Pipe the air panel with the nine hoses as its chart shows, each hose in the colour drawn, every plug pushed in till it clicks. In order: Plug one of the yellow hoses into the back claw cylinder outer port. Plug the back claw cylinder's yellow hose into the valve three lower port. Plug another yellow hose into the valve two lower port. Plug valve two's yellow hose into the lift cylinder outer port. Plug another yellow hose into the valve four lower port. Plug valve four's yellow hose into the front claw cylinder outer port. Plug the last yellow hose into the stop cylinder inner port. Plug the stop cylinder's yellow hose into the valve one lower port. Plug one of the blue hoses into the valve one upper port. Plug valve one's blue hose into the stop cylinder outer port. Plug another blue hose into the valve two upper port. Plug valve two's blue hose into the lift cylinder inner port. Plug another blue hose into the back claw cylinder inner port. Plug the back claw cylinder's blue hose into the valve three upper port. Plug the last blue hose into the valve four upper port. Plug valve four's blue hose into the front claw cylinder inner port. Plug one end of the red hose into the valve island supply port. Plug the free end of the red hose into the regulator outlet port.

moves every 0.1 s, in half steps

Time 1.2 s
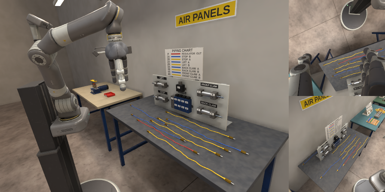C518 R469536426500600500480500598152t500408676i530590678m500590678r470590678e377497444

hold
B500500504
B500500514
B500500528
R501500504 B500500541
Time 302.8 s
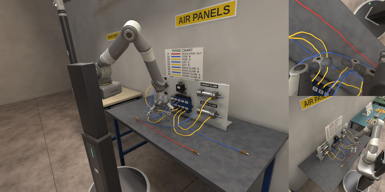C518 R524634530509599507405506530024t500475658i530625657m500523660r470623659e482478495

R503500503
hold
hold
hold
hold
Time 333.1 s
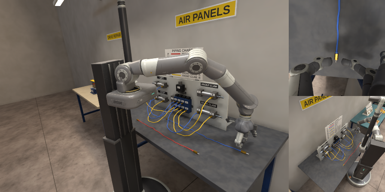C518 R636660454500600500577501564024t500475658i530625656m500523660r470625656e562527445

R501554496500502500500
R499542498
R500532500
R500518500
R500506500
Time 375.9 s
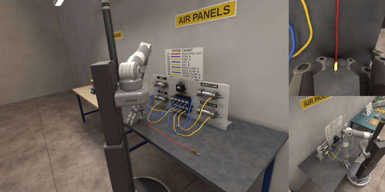C518 R469670589499600499419499441005t500483658i530604673m500512660r470603673e500507577

R501450502
R498438501
R499422498
R504406499
R518396499498512499500
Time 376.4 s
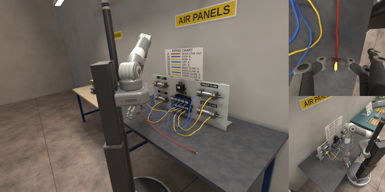C518 R469650590500600501419501441005t500483658i530601674m500512660r470601674e502490568

R534392496496526499500
R555398497496538499500
R572408496495546497500
R584418494493554496500
R592426494493560496500
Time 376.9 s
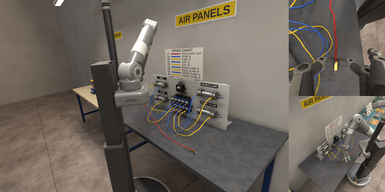C518 R485623588502600497403501475005t500483658i530601674m500511660r470601674e513470547

R596430495494562493500
R599430496494564493500
R601438502494566493500
R607448509495566491500
R611462518495562489500
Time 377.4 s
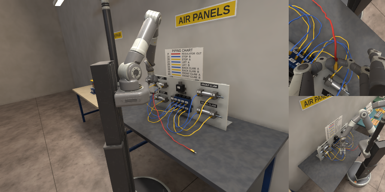C518 R513605588505599491407508536005t500483658i530601674m500511660r470601674e517461531

R613478523495560489500
R615498529497554490500
R608518535499548490500
R584550540498538492500
R556582542498526492500
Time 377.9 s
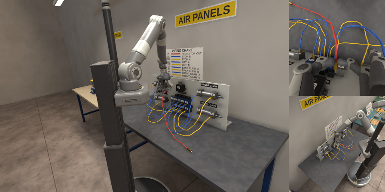C518 R542607596506599485436516575005t500483658i530601674m500511660r470601674e525470537

R525596536500514494500
R502592529
R493578519
R492564515
R493550512
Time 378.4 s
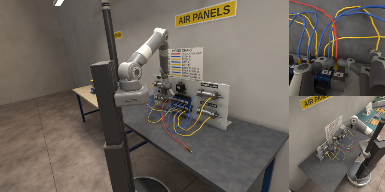C518 R545630604507598483442518579005t500483658i530601674m500511660r470601674e530488551

R493538510
R497520505
hold
hold
hold
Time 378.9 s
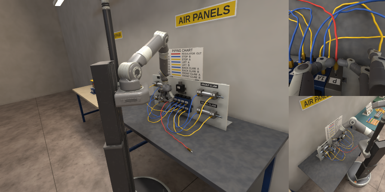C518 R545636605508598484441517579005t500483658i530601674m500511660r470601674e530492553

hold
R501500502
R504500505
R507502508
R507502508
R506500507
